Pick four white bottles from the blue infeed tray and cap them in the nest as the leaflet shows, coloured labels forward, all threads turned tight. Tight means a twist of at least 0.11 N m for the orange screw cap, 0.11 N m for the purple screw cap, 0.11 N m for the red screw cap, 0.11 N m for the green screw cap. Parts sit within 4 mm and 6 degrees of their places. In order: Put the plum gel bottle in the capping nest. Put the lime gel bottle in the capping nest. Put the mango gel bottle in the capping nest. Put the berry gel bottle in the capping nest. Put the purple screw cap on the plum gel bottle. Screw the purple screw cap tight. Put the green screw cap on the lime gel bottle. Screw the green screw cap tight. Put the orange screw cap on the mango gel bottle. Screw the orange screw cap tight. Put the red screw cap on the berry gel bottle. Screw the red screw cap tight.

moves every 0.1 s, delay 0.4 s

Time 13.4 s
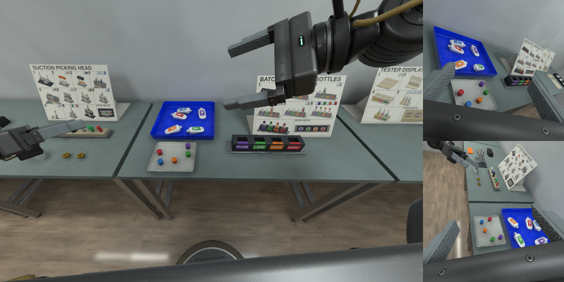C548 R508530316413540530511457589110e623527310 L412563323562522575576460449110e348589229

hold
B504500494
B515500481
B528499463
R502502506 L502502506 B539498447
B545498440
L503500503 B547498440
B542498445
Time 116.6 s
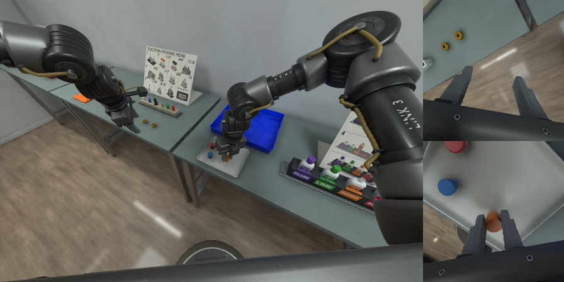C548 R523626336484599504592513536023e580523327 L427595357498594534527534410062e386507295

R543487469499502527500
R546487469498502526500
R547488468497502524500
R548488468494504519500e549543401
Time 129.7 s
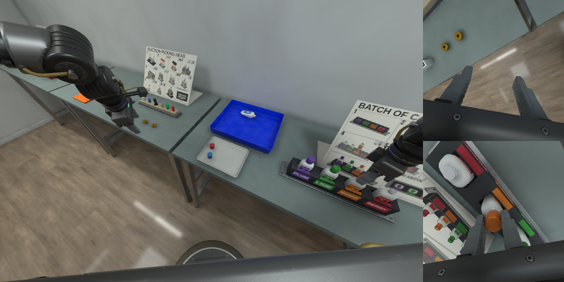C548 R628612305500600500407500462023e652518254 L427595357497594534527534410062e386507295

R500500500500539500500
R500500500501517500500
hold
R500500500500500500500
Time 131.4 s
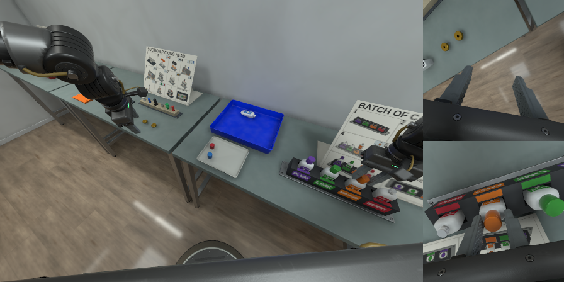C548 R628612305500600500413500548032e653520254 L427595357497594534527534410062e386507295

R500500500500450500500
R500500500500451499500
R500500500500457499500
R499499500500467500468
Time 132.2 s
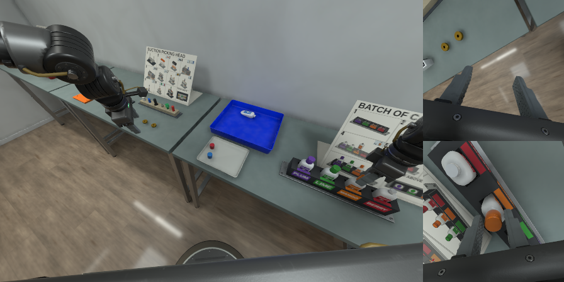C548 R628612305500600500429501430032e652518254 L427595357497594534527534410062e386507295

hold
R500500499500501500500
R500500499500509500500
R500500500500518500500
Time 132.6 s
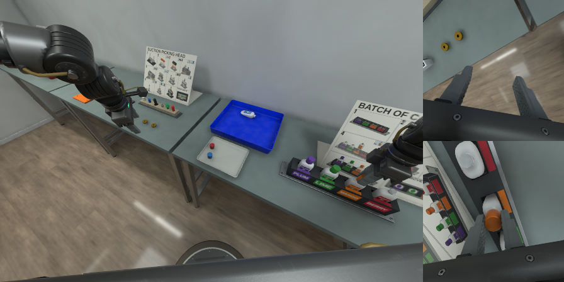C548 R628612305500600500438500421023e652518255 L427595357497594534527534410062e386507295

R500500500500529500500
R500500500500538500500
R500500500500539500500
R500500500500533501500
R500500499500527501500e500499499
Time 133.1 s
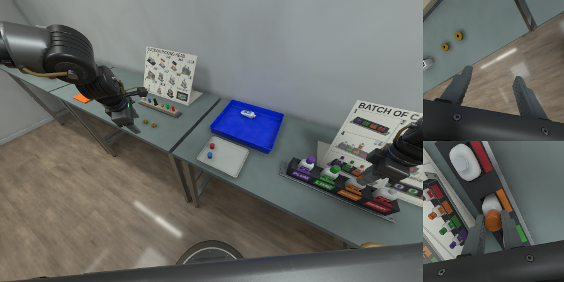C548 R628612305500600501425501434023e652518254 L427595357497594534527534410062e386507295

R499500499500522500500
R499500499500519500500
R499500500500519500500
R500500500500520501500
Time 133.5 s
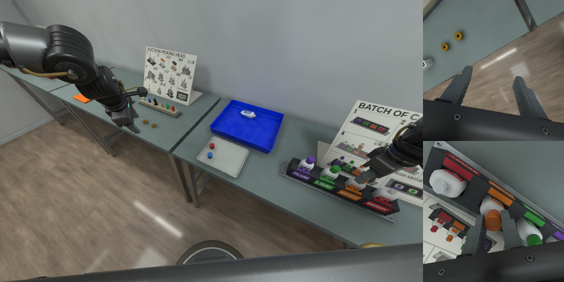C548 R628612305500600500402500479023e653519254 L427595357497594534527534410062e386507295

R500500500500519501500
R499500500500515500500
R500500500500498500500
hold
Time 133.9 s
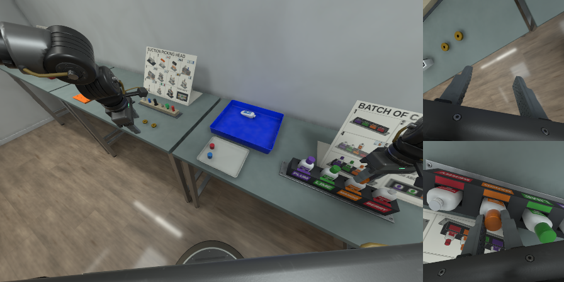C548 R628612305501600501400501508023e653519254 L427595357497594534527534410062e386507295

hold
hold
hold
R500500500500500500519
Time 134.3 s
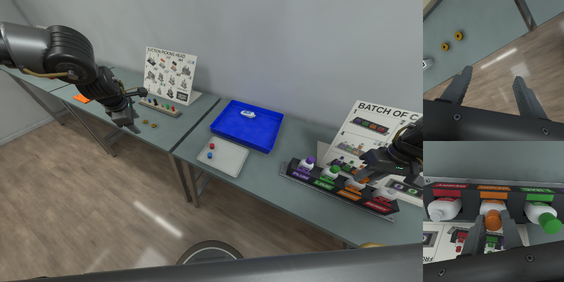C548 R628613305500600500401500517023e653519254 L427595357497594534527534410062e386507295

hold
hold
hold
R500499500
R500495500
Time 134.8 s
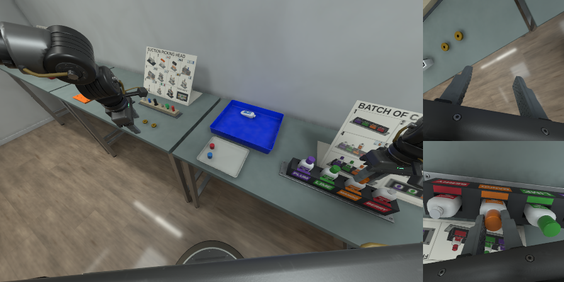C548 R628613305500600500401500516034e653519254 L427595357497594534527534410062e386507295

R499490500500499500500
R495481501501494501500
R489473502503487503500
R478469506506477508500
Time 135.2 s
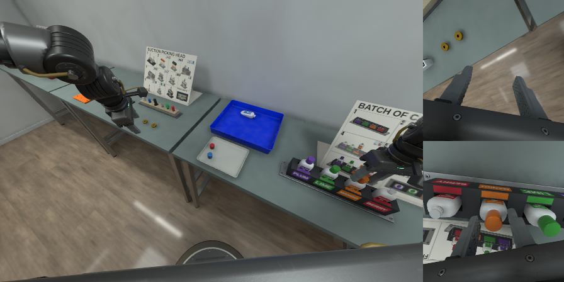C548 R628612305500600500401500516042e653519254 L427595357497594534527534410062e386507295

R467469510510467512500
R456475515515460516500
R450483517519457518500
R446490519524457519500
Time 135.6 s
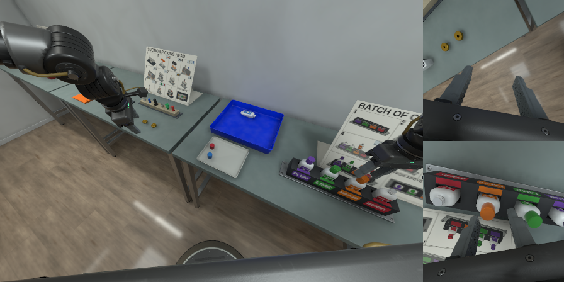C548 R624602307494600504400494498042e652515250 L427595357497594534527534410062e386507295

R445495520528459519500e515548495
R444498522532461518500e511543499
R445499522535463515500e506535506
R445501523538465511500
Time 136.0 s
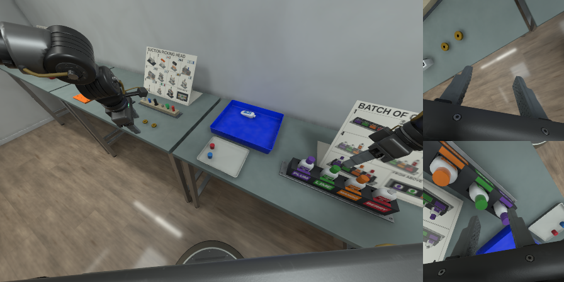C548 R604594313464592518423482439042e656526244 L427595357497594534527534410062e386507296

R445504523540467508500
R445508524541469503500
R445511526541470497500
R446514526539472490500
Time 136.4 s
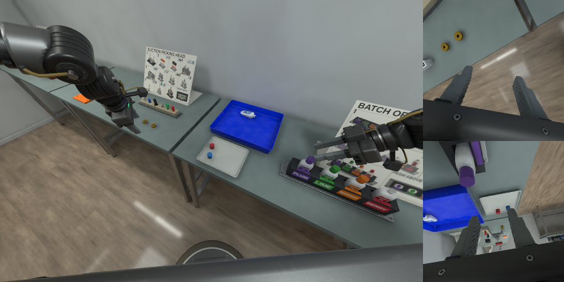C548 R580593322433568529471511405042e659543247 L427595357497594534527534410062e386507296

R446516525537473484500
R447519525534472477500e454538577
R449521524529472472500
R452522523525471467500e436495586
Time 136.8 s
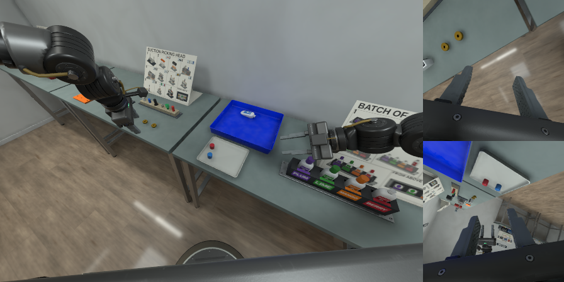C548 R557598333421553530513563424042e654572267 L427595357497594534527534410062e385507296

R455522523520470465500e433468582
R457522522515467463500e427442576
R459523521511465463500e420428564
R460524521507462464500e407424551 Le499501500
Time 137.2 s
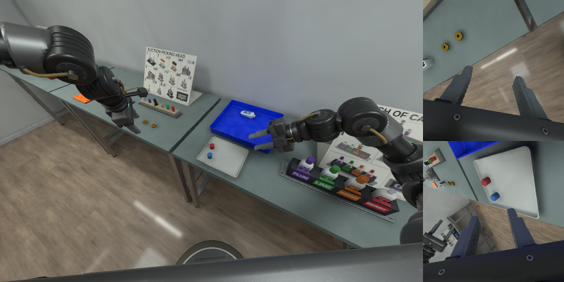C548 R536606343432569524563572472042e632582300 L427595357497594534527534410062e386507296

R462525521503461466500e395426535
R465524520500462471500e394439518
R468522520499464477500e396459505
R476517515499472485500e423482498
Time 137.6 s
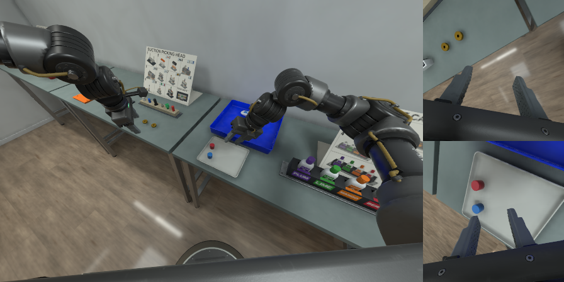C548 R517616352466593511592531525042e598555328 L427595357497594534527534410062e386507295

R484513509499481492500e451496496
R493509504499491497500e477503498
hold
hold
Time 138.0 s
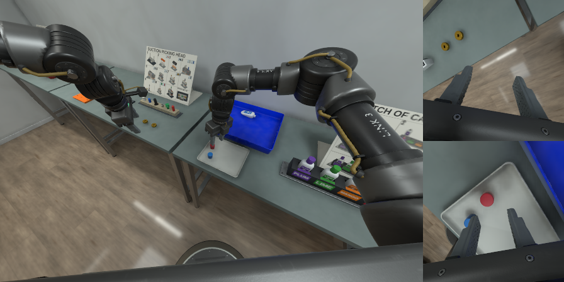C548 R505625360497600501573501568042e559537332 L427595357497594534527534410062e386507296

R499500499500500500500
hold
R499500500500500500495
R500504500
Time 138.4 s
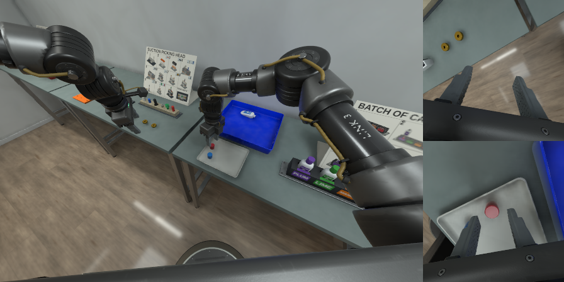C548 R503627361500600500567500574042e552537331 L427595357497594534527534410062e385507296

R500509499
R499515499
R499519500
R499517500
